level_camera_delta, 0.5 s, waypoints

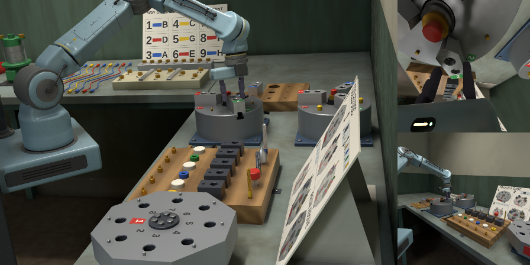R 79 487 1615, 5 99 -17, 96 0 27, 43. Base. Camera 622, -3 35 94, 100 9 0

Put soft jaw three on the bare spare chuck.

R519472583515511495502 B500500500
